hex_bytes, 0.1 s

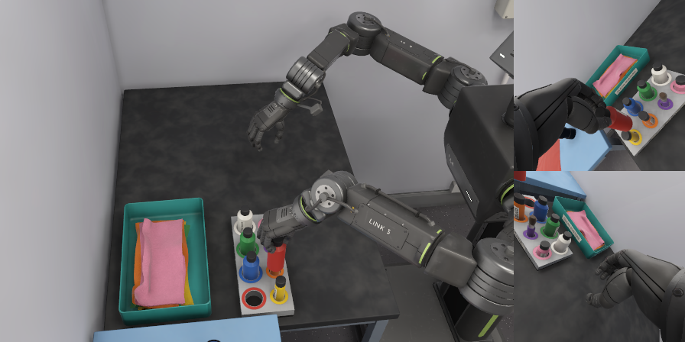R 52 927 963, -1 100 0, -89 -1 -45, 36, tips 12 15 104, 18 64 105, 3 64 105, -11 64 102, -24 66 92. L 65 885 634, 1 100 0, 100 -1 -9, 15, tips 14 -23 105, 18 -52 105, 3 -51 105, -11 -46 102, -23 -47 92. Base. Camera 1107, 2 73 68, 100 -3 0

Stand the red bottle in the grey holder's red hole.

8008008008008008008D38008008008008008008008008008008008008008008007B879881C7FF8077C9FD7800800800800800800800800800800800800800800800800800800
